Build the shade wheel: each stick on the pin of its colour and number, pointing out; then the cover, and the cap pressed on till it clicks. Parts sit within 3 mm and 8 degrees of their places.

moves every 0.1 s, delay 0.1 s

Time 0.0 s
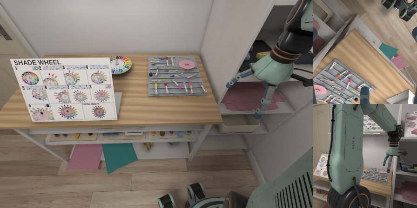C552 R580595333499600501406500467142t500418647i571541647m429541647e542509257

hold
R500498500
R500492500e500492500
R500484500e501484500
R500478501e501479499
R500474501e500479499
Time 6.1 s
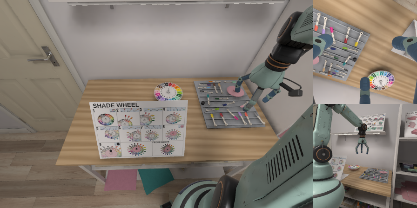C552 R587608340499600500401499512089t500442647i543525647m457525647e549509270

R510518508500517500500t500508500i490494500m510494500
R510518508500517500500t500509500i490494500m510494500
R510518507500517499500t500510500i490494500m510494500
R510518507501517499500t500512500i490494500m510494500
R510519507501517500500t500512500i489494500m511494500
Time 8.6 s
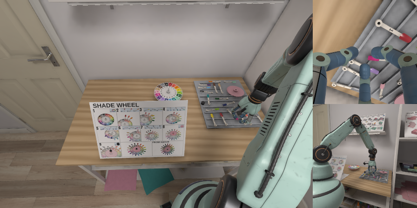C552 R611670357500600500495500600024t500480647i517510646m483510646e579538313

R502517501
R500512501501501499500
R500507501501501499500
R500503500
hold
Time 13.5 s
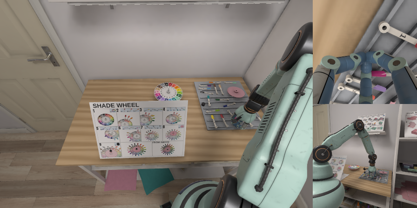C552 R612681353501600501498499600000t500495644i505505646m495505646e583544316

hold
hold
R500502496
R500502494
R500502490
R500502486
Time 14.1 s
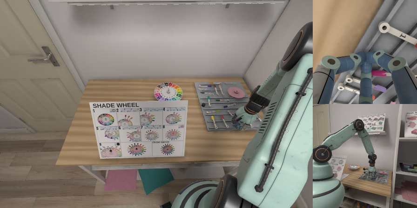C552 R612681352501600501498499600000t500495644i505505646m495505646e583543316

R500502482i470480471
R500502480
R500502479
R500502479
R500502479
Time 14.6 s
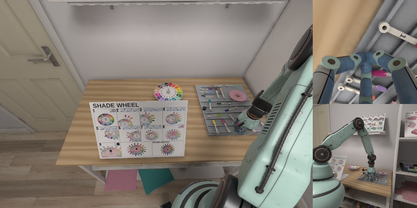C552 R612681344501600501498499600000t500495644i505505646m495505646e585540312

R500502478
R500502478
R499502478
R499502479
R500502479499500501500
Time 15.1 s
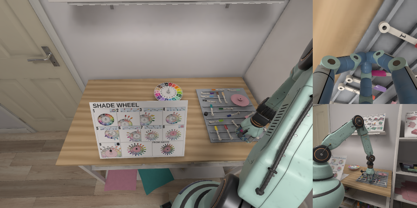C552 R612681333501600501498499600000t500495644i505505646m495505646e586538309

R500502479
R500502479
R500502482
R499502485
R500502489
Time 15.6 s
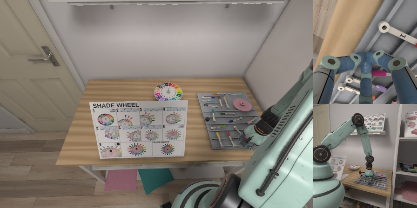C552 R612681324500600501498499600000t500495644i505505646m495505646e588536305

R500502492t500520485
Rt500513491i478485481m521485481
Rt500499498i495495494m504495494
Rt500488502i509503500m491503500
R499502497t500487503i510504501m490504501
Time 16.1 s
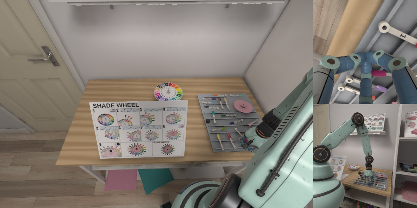C552 R612681322500600500497500600001t500492643i506506645m494506645e589536305

Rm491503502
Ri508502502m492502502
Ri506500501m493500501
Ri505500501m494500501
hold
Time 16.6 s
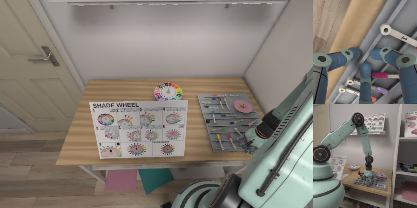C552 R612681322500600500498500600021t500482647i516510647m484510646e589536305

Ri502499500
Rm499499501
hold
R500499500m500498500
R500494500i500499500
R500489500500498500500i499499500m501498500
R496484501500488500500i498500500m502499500
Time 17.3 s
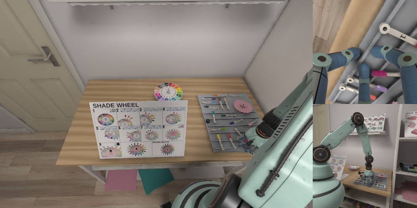C552 R612678322500600500494500600022t500482647i517509647m482508647e587534304

R492483502500476500500i498500500m502500500
R488486503500463500500
R485491504500455501500m502500499
R485496505500452501500t500504498i495497497m506497497
R485499506500451501500t500501500i499500500m502500500
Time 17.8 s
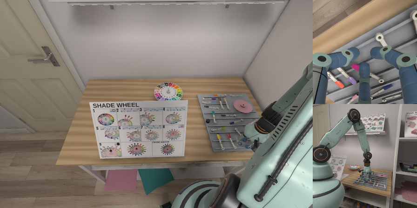C552 R605672324499600500426499567016t500484646i514508646m487507646e581529302

R485500505500451501500t500504498i494497497m506497497
R485501505500453500500t500507497i490495495m510495495
R486503504501459500500t500511495i486492492m513492492
R489503503501466501500t500507497i491495495m509495495
R493503502500476501500t500494504i507504505m492505505
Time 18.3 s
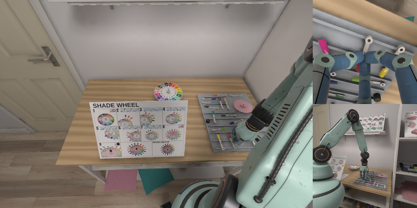C552 R598673327499600500400499500000t500491643i506503642m494503642e577529304

R496504502500486500500t500493504
R498503501500494500500m493505504
hold
hold
R501502500
R501505500
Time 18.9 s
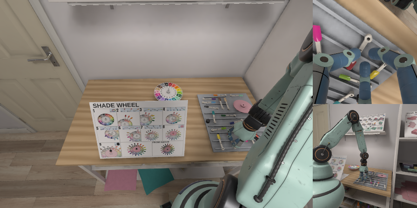C552 R597674327499600500401499487015t500484647i513507647m486508647e577530305

R501508499500502500500
R502510499
R501509500500501501500
R500507500
hold
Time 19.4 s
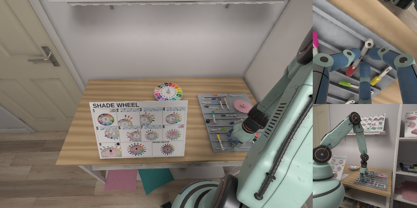C552 R597679327498600500401498489015t500484647i513507647m486508647e579533308

hold
hold
Rt500505500i495498500m504497500
hold
Rt500506500i495497500m505497500
Rt500506500i495497500m505497500
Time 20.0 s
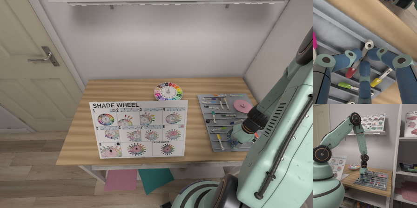C552 R597679327498600500401498489008t500488647i510506647m489506647e579533308

Rt500505500i495497500m505497500
Rt500502499i498498499m502499499
Rt500510494i487491491m513492491
Rt500519487i476485479m524485480
Rt500527482i468481470m532481471
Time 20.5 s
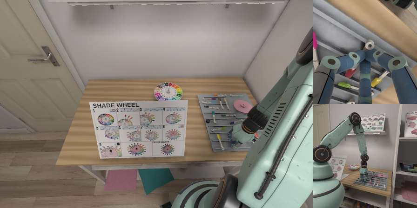C552 R597679327498600500401498489000t500493646i506504647m494504646e579533308

Rt500526482
Rm530481472
hold
hold
hold
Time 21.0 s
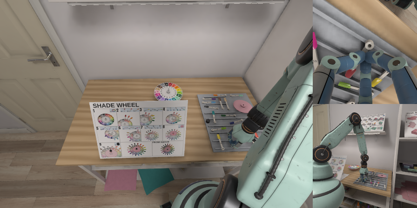C552 R597679327498600500401498489000t500493646i505504646m495504646e579533308

R500499500
R500496500
R500491500
R500486500
R500487500
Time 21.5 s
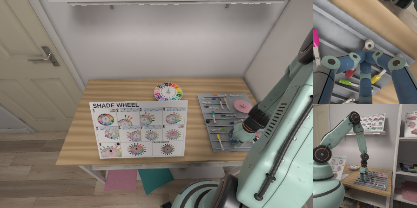C552 R597675327498600500401498489000t500493646i505504646m495504646e578531306

hold
hold
R500500500500500500500
hold
R499498501
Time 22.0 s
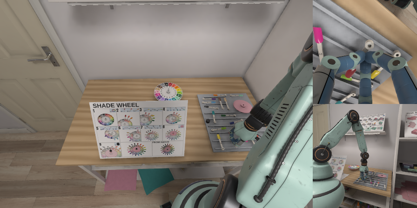C552 R597674327498600500401498489000t500493646i505504646m495504646e577529304

R497494504
R491490512500501500500
R484488522500502499500
R476489533500503499500
R469490541501504500500
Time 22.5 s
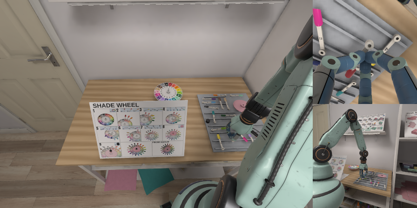C552 R590669336499600500400499492000t500493646i505504646m495504645e570527305

R466491546501504500500
R464493549501504500500
R464495549501505500500
R464497548501505500500
R464498549501504500500
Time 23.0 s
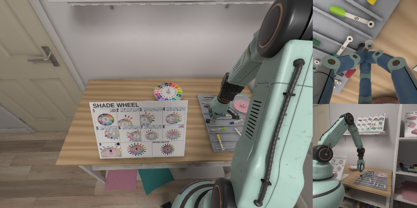C552 R571665362500600501400500501000t500493646i505504646m495504645e557531314

R464498549501504500500
R464499548501505500500
R463500548502505500500
R464500548502504499500
R465500548502504500500
